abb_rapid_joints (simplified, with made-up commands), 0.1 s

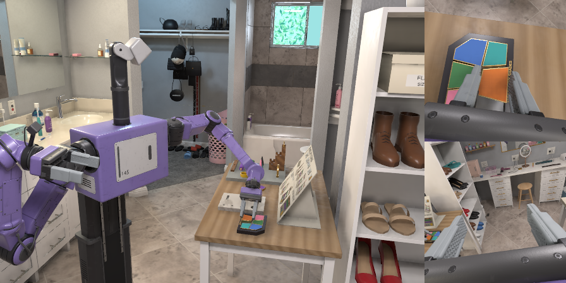R joints 1 38 -115 141 70 106 -40, 351 -352 481, 82 55 -18, 55 -83 -2, 94. L joints 78 99 66 102 122 55 -113, 369 413 45, 23 -61 -75, -93 -36 0, 43. Torso joints 836. Base. Camera 1124 -834 809, -59 76 -28, 79 61 1
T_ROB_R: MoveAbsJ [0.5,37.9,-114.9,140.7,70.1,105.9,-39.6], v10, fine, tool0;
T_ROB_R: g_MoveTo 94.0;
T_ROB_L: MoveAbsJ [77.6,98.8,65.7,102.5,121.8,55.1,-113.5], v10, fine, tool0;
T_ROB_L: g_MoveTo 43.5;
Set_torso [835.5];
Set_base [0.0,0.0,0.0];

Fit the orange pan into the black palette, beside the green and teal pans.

T_ROB_L: MoveAbsJ [77.6,98.3,65.4,102.0,122.2,54.8,-113.8], v20, fine, tool0;
T_ROB_L: g_MoveTo 36.9;
Set_base [0.2,0.0,0.0];
